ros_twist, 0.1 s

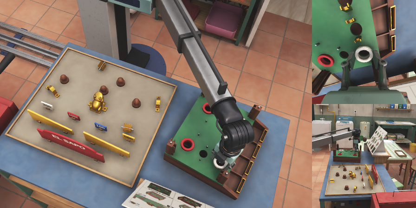R 670 -749 104, 0 0 -100, 91 -40 0, 47. Base. Camera 562 -1203 1147, -16 48 -86, 93 37 4

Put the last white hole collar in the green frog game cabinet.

twist: {linear: {x: 0.000, y: 0.000, z: -0.021}, angular: {x: 0.00, y: 0.00, z: 0.00}}
gripper: {position: 0.037}
cmd_vel: {linear: {x: 0.000, y: 0.000}, angular: {z: 0.00}}
